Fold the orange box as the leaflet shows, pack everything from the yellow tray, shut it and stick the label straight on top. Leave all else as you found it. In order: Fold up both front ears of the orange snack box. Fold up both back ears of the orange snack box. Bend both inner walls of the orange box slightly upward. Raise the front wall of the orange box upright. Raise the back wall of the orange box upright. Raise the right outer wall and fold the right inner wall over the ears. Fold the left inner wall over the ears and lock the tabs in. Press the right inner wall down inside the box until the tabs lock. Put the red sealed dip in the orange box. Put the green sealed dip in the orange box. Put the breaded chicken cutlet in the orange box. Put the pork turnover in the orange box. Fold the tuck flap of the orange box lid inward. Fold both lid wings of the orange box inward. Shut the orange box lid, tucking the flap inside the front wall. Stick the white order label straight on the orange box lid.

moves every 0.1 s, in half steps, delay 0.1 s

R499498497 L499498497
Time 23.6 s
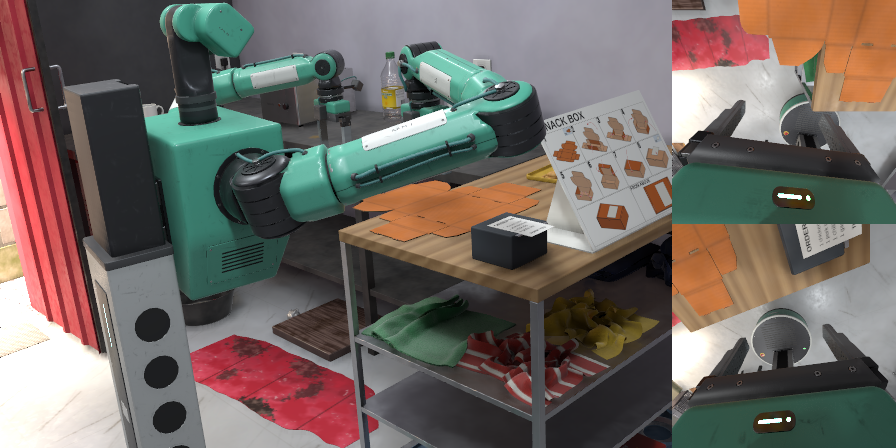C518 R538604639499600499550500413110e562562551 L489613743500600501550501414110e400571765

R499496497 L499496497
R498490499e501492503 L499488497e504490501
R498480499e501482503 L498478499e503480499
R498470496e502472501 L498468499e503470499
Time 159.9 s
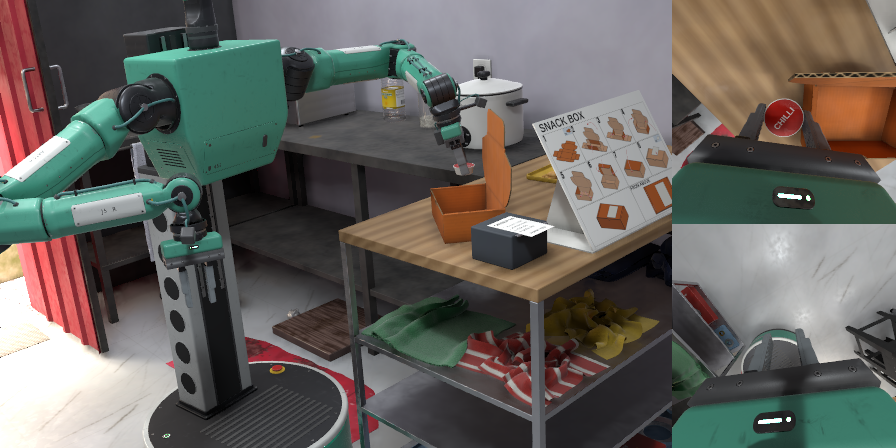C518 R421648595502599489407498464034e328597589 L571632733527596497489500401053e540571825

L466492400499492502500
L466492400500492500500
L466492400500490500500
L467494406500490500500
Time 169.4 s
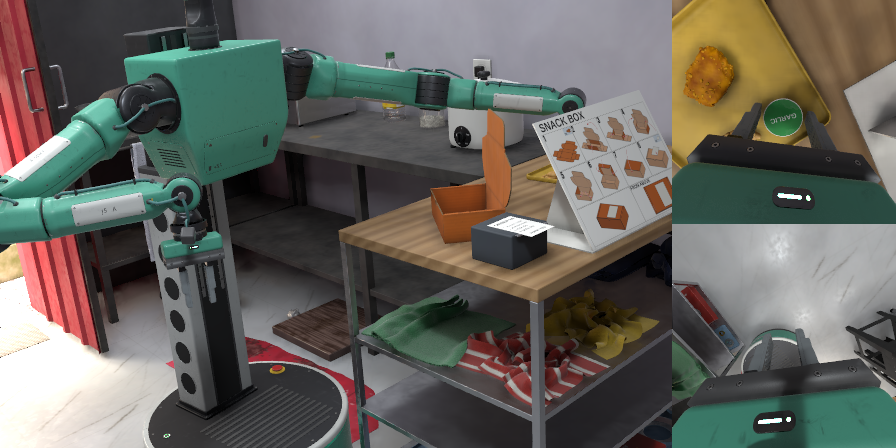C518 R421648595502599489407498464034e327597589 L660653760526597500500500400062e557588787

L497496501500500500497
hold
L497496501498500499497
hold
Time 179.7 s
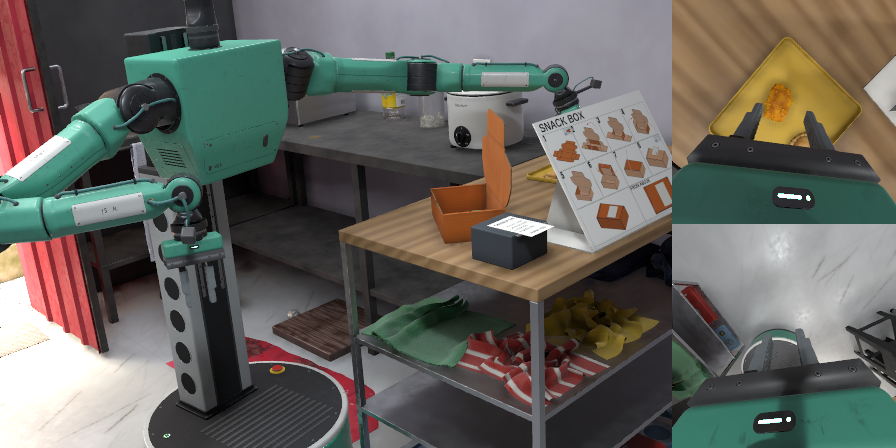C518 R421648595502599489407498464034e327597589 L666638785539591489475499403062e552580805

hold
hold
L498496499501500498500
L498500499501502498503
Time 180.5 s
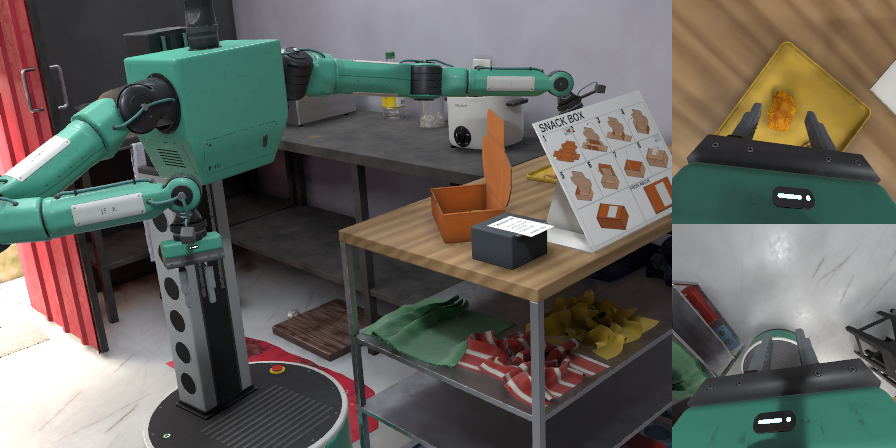C518 R421648595503599489407498464034e327597589 L669643785540591485466500406065e554583799

L498546499
L497536501
L496520499
hold
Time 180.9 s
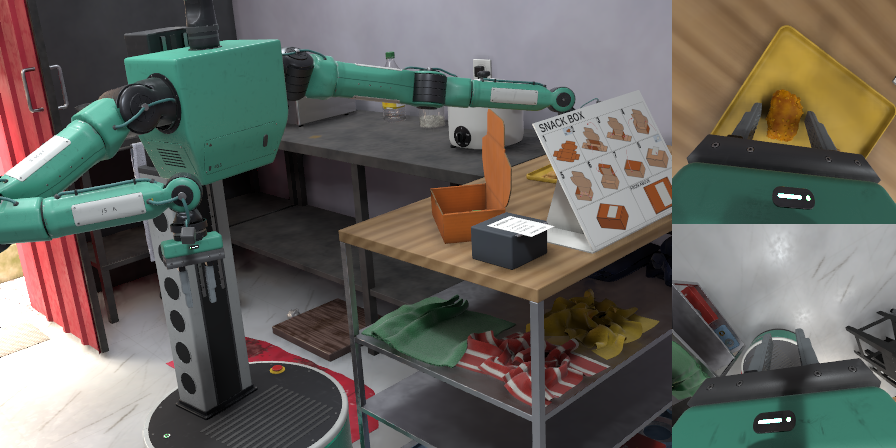C518 R421648595503599489407498464034e327597589 L669654785540591484463500407065e555588792

hold
hold
L497500501500502500497
L497496501
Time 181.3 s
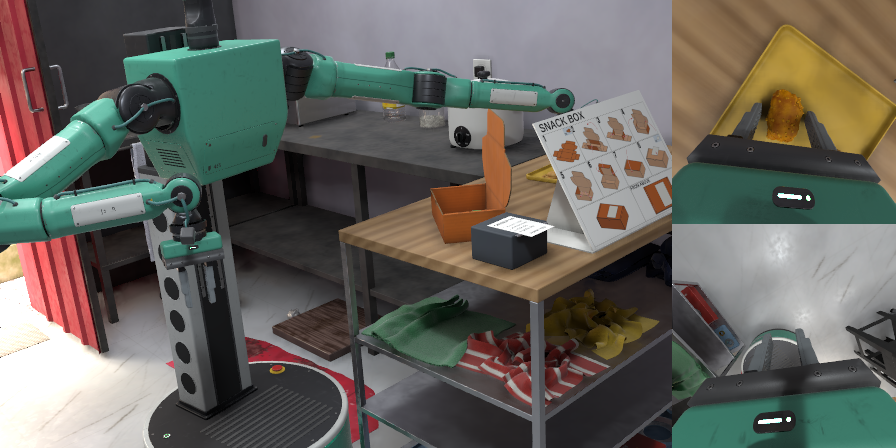C518 R421649595503599489407498464034e327597589 L669654785540590484463500407065e555588793

L497496501500500500497
hold
L496496499500500500497
hold
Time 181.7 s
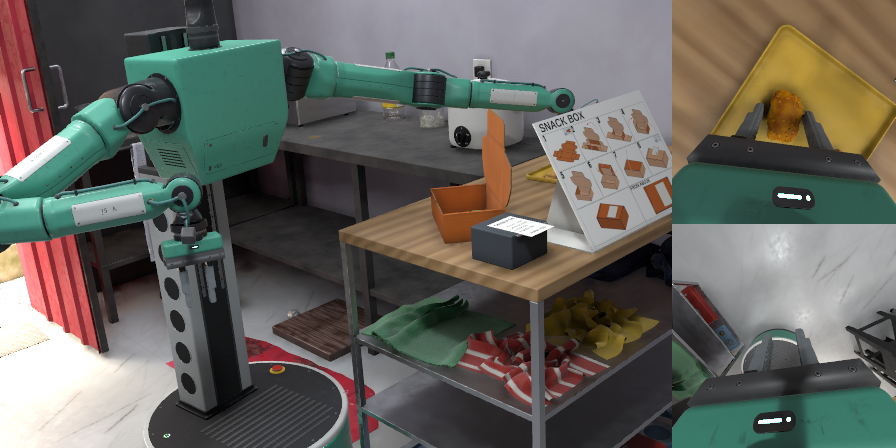C518 R421648595502599489407498464034e327597589 L669654785540590484463500407059e555588793

L497494501500500500497
hold
L497496501500500500497
hold
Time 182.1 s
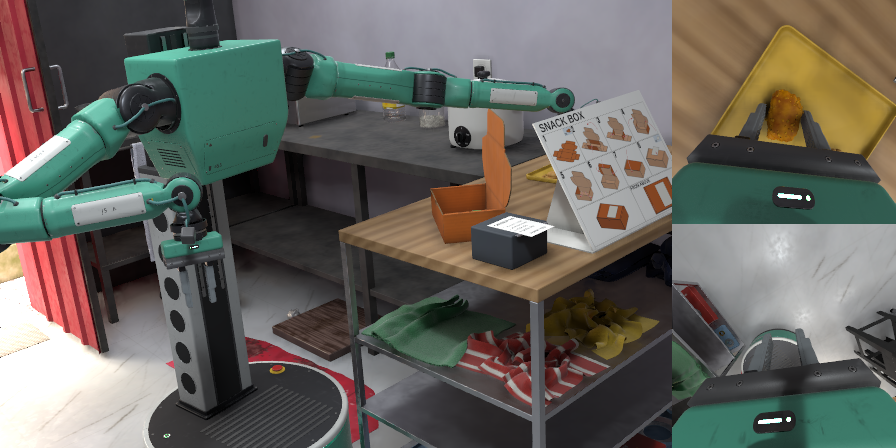C518 R421648595503599489407498464034e327597589 L669653785540590484463500407053e555588793

L496494499500500500497
L496472499
L491448499
L472432491500496500497e482468567
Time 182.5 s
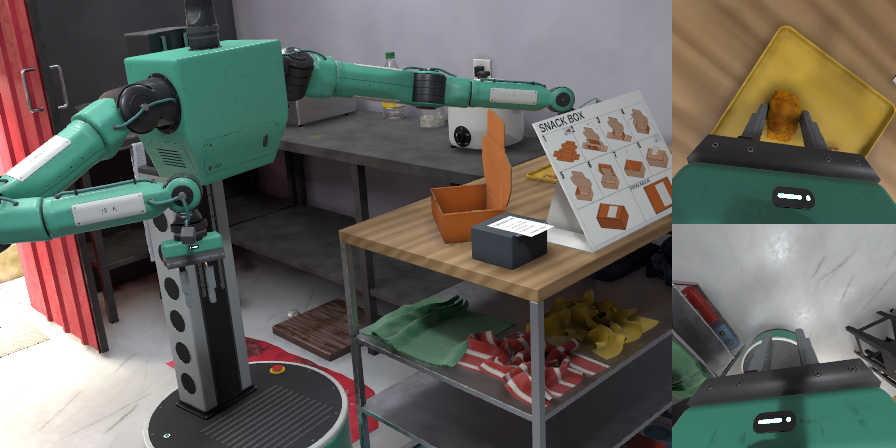C518 R421648595502599489407498464034e327597589 L669652785540590484463500407049e555587795

L450432481500494500500e469460590
L424448473499492502500
L405468465499490502500
L397482460499488502500
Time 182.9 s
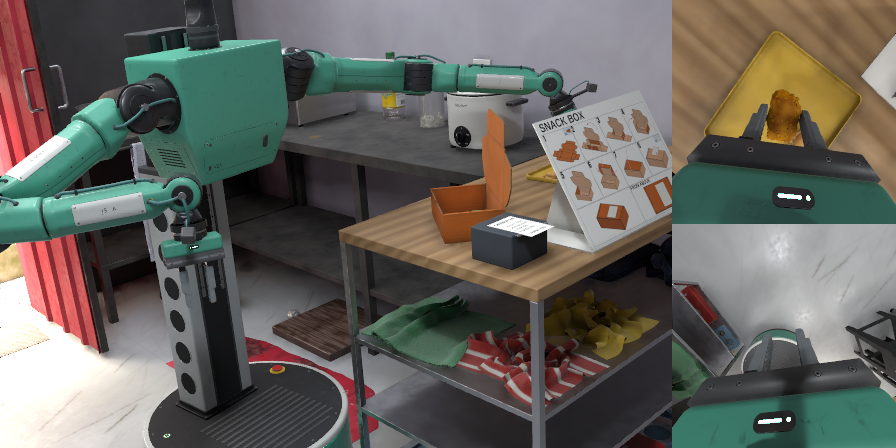C518 R421648595502599489407498464034e327597589 L660639782540590486467501406047e548579813

L394486458497486501500
L394486458497486501500
L394484460499488502500
L394484460499488502500
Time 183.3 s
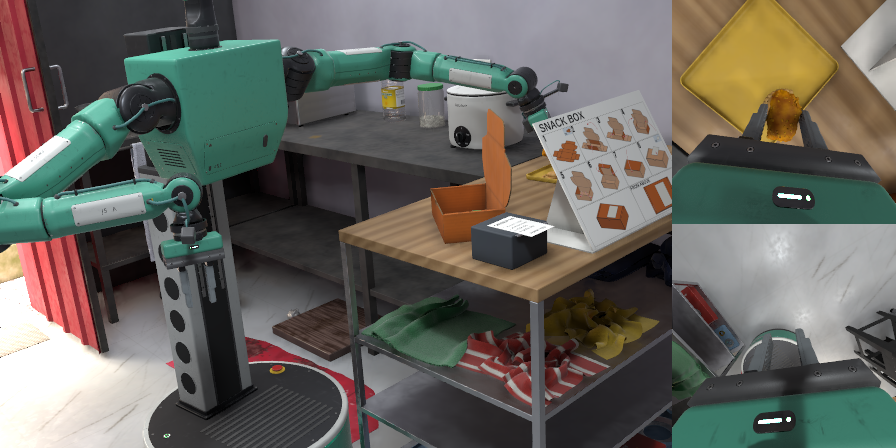C518 R421648595502599489407498464034e327597589 L638635773542590490477500403047e538570828

L394484460499488502500
L395486459499488502500
L397486460499488502500
L397484460499486502500
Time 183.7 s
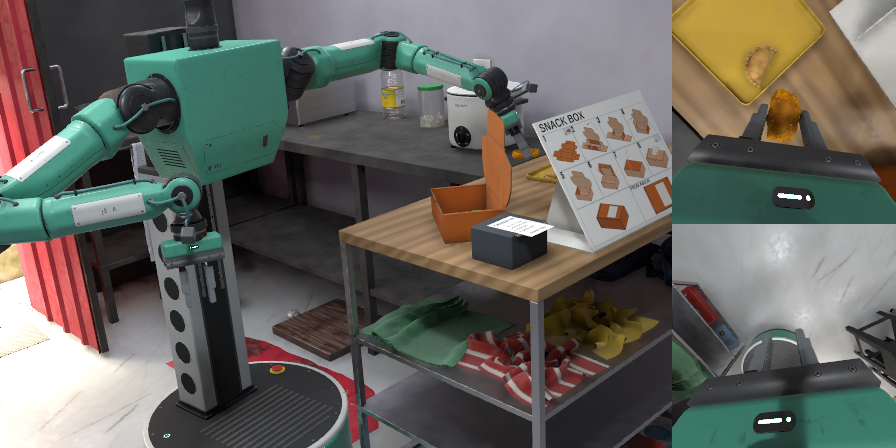C518 R421648595502599489407498464034e327597589 L616632764543590494486500401047e531562835

L397484460499486502500
L397484460500488500500
L397486460502488501500
L399486456501484503500
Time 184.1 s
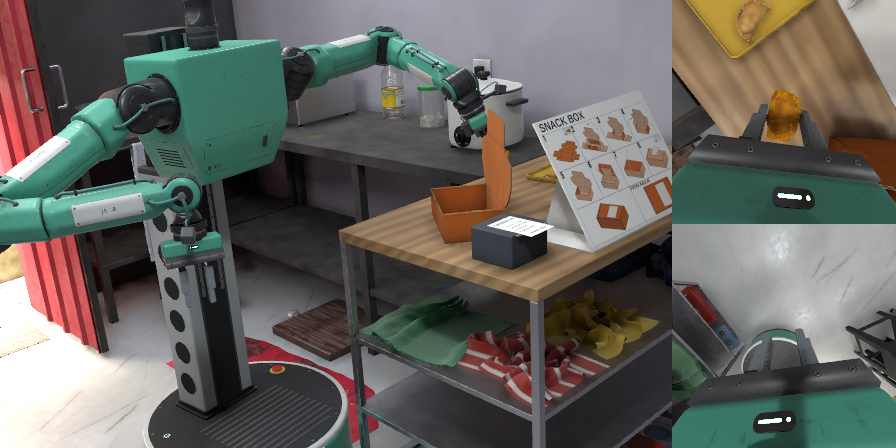C518 R421649595502599489407498464034e327597589 L594629755543590498496500400047e529559837

L403486451499482502500
L417488437500480500500
L434492422500476500500
L451500407502480501500e575586403
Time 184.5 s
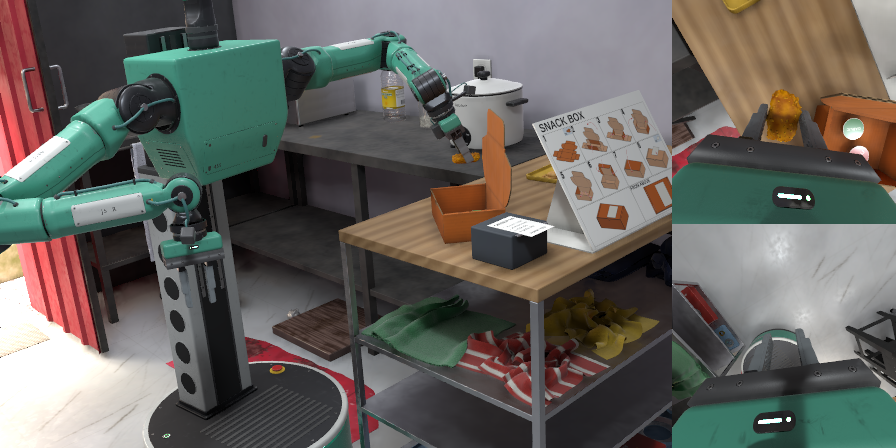C518 R421648595503599489407498464034e327597589 L574627744543590504509500400047e534565832

L464506399502486501500
L468508397500492500500
L468512401
L473518422500498500500
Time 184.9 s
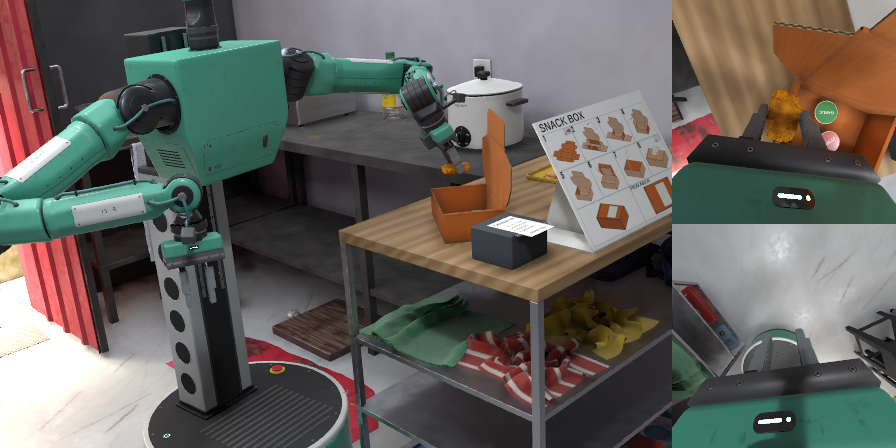C518 R421649595502599489407498464034e328597589 L565628722542590509521500402047e549583810

L481526446
L489520473
L496506492498500499500
hold
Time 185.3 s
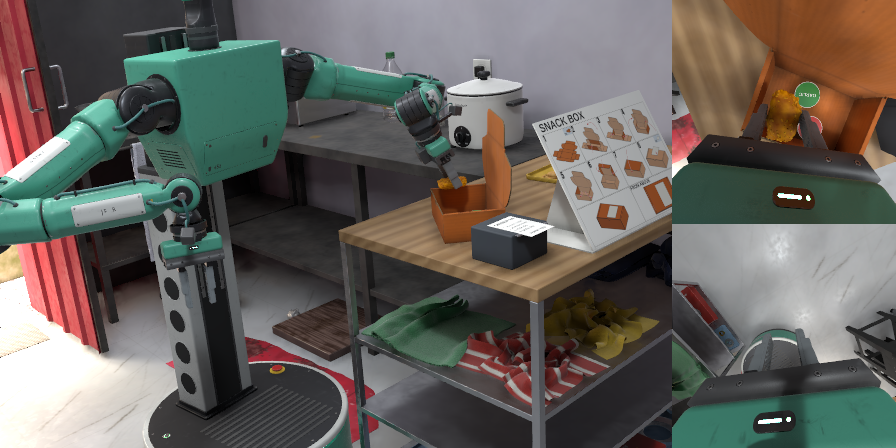C518 R421649595503599489407498464034e327597589 L561633709541590510522501402047e553592795

hold
L505522503
L507544504
L504554505
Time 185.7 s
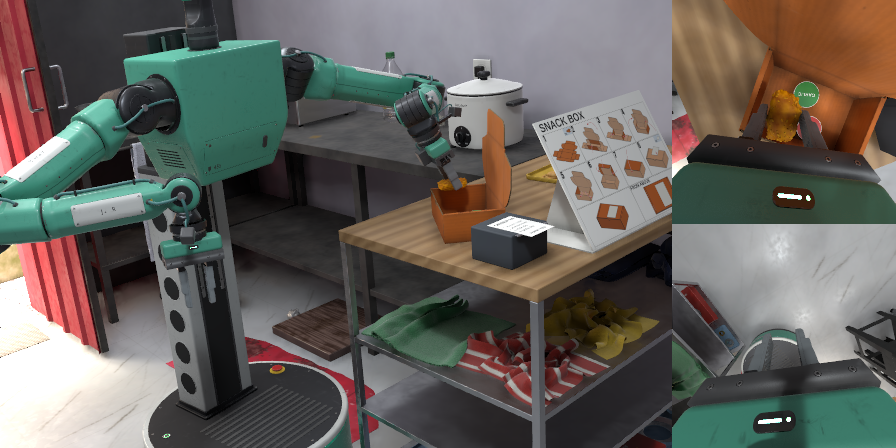C518 R421649595503599489407498464034e327597589 L562635709542590509522500402047e553593795

L501554503
L499554502e494512501
L499552502
L499542502
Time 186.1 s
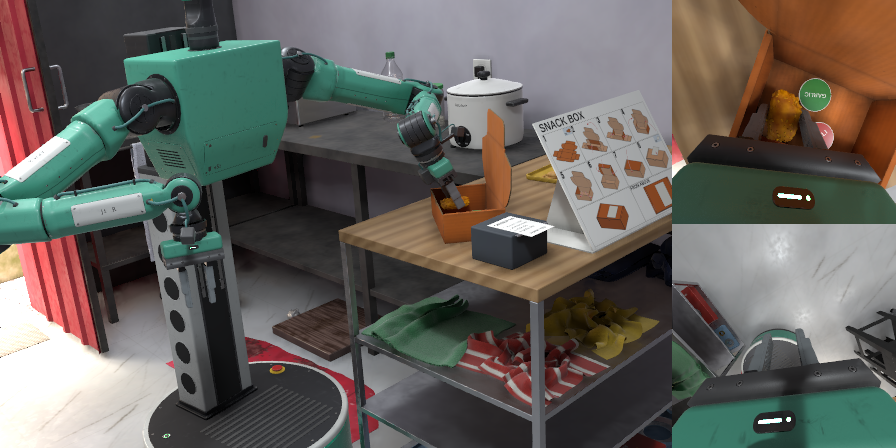C518 R421648595503599489407498464034e327597589 L563647709542590509522500402047e551596796

L497530501
L497514501
hold
hold
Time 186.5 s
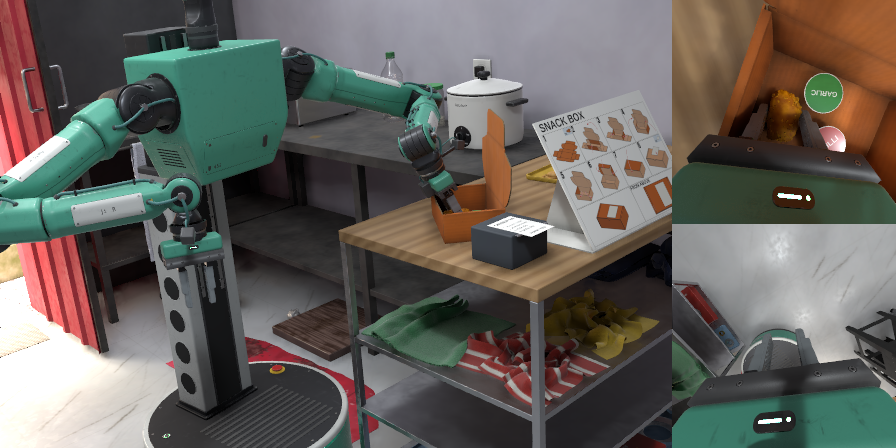C518 R421649595503599489407498464034e327597589 L563654709542590509522500402048e551598796

L499502502499500502510
hold
hold
hold
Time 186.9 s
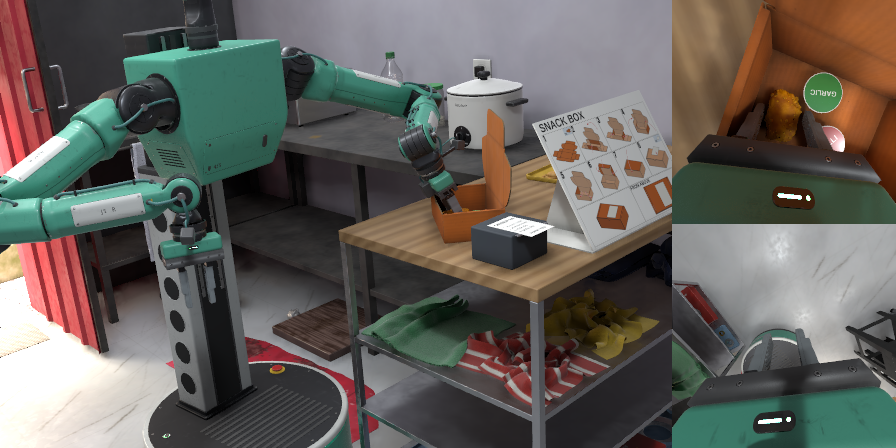C518 R421649595503599489407498464034e327597589 L563654709542590509522500402057e550598796

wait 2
L498486503
L498462503
L500432500
L499408502
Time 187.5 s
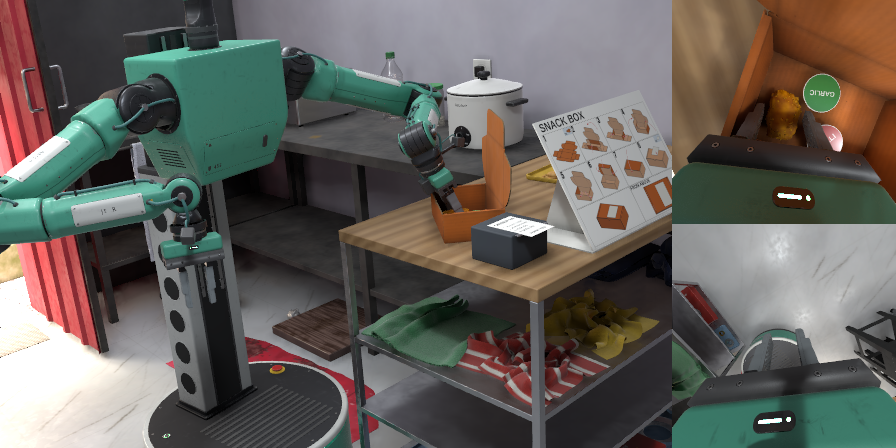C518 R421649595503599489407498464034e327597589 L563650709542590509522500402057e551597797

L507408519500502500500
L517428550502506501500
L525452577501508503500
L533468594501510503500
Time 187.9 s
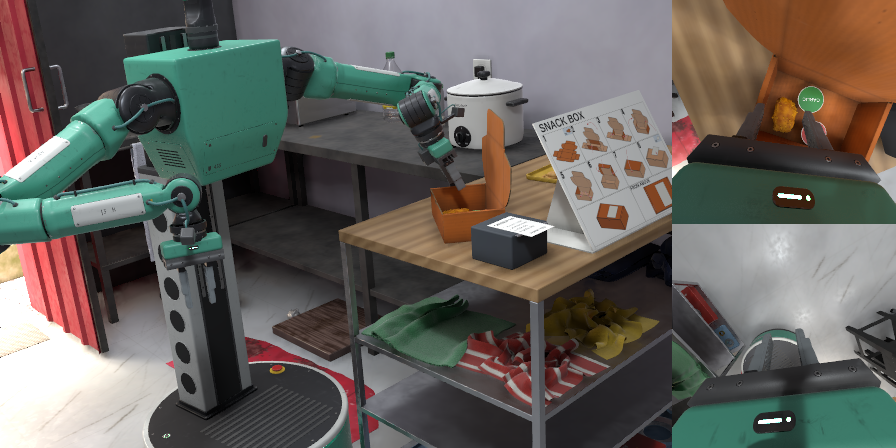C518 R421649595503599489407498464034e327597589 L564633714541591508520500402057e551589802

L534480600501514503500
L534484600499514504500
L539488593499516504500
L544500585501520506500
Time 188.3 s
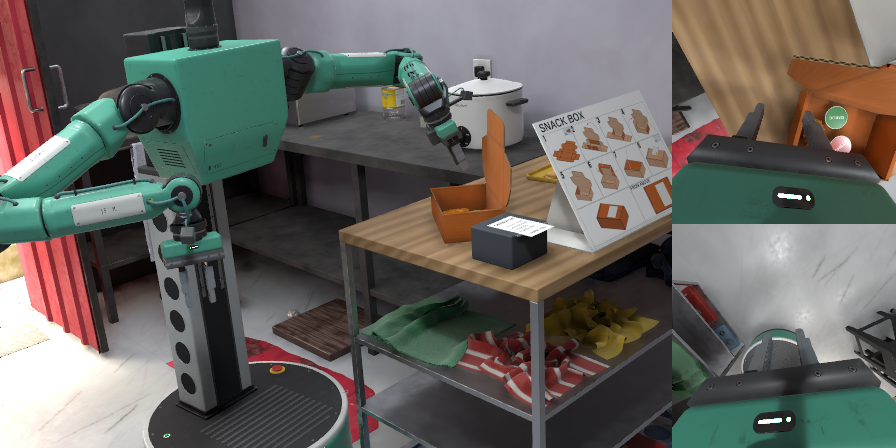C518 R421648595503599489407498464034e327597589 L571627735540592505510500401057e540573825

L557508572501522506500
L576514556501522506500
L591516547501522506500
L596516543499520504500
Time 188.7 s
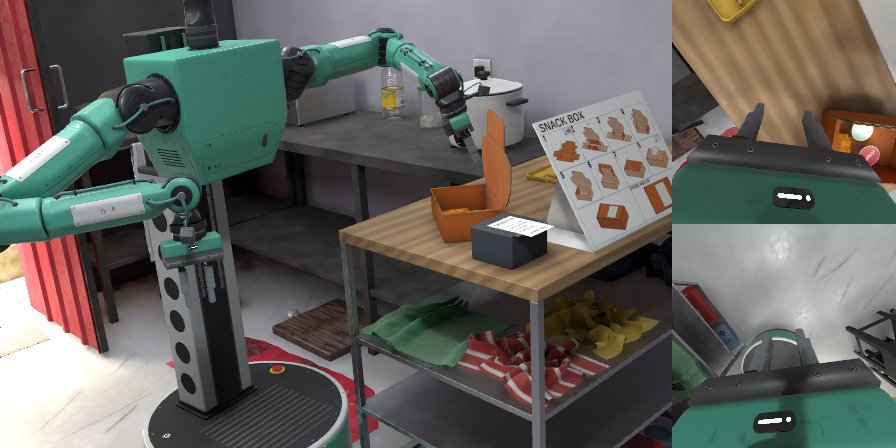C518 R421648595503599489407498464034e327597589 L584629751536593499494501400057e530560836

L595512542499516504500
L595512542501516503500
L596512540501516503500
L596512543501516503500
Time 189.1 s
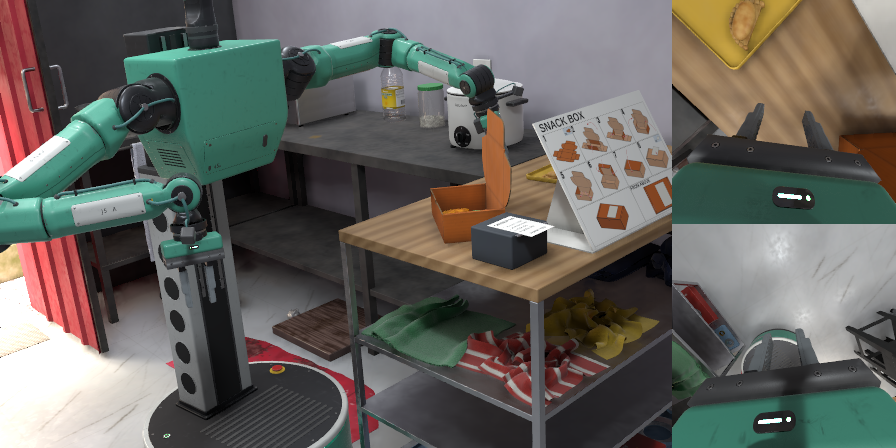C518 R421648595503599489407498464034e327597589 L608633762531595494479501402057e532563834

L595512542501516503500
L596512540502516501500
L590512539502516501500e534536460
L580510535502514501500
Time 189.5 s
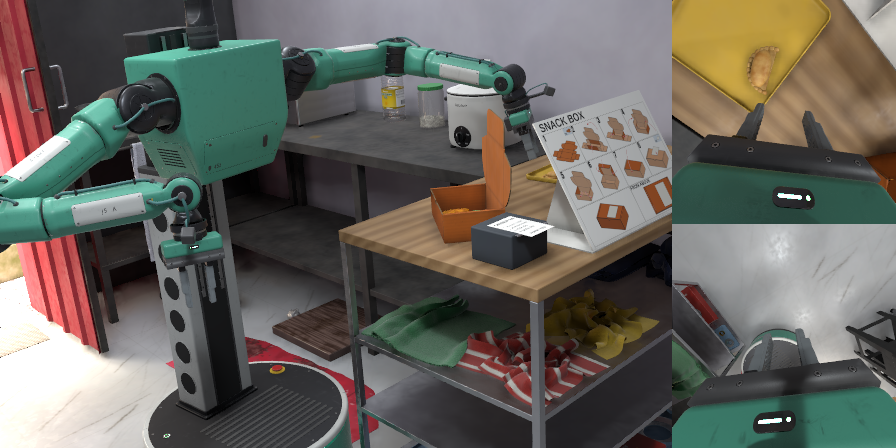C518 R421648595503599489407498464034e327597589 L626636770527596491469500405057e537569829

L564506526502510501500
L544504517502508501500
L525500509
hold
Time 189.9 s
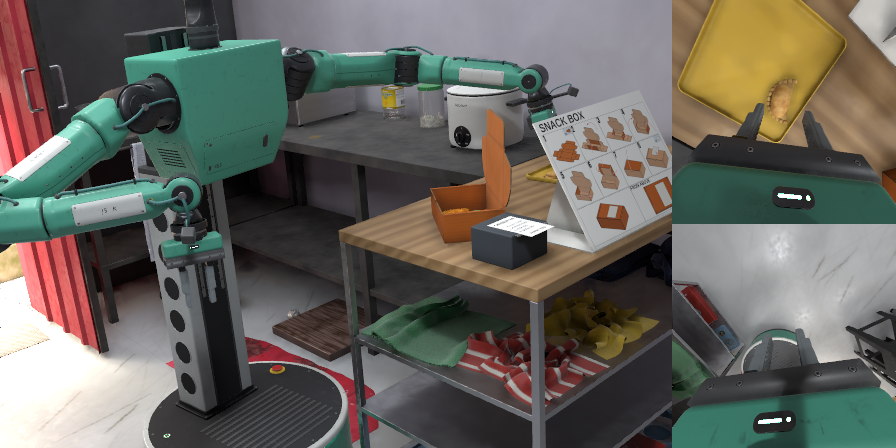C518 R421648595502599489407498464034e327597589 L641638777524596489461500408057e543575821

L499496502
L497496501500500500500
hold
hold
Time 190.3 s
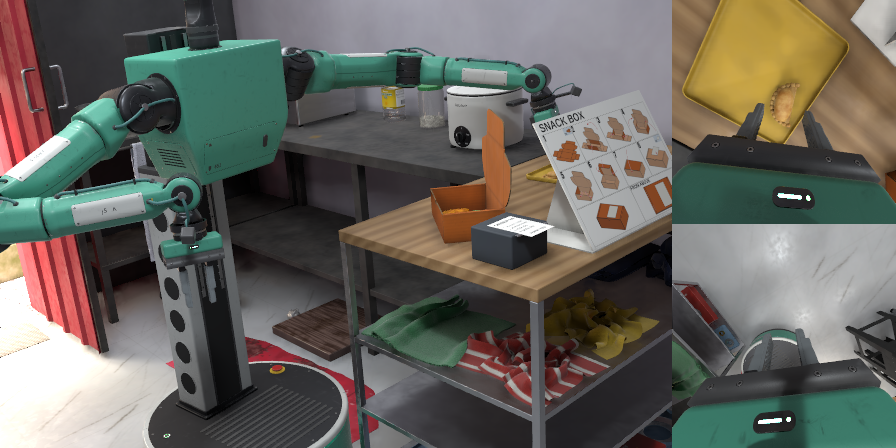C518 R421648595503599489407498464034e327597589 L642638777524596489460500408057e544576820

hold
hold
L496496499
hold
hold
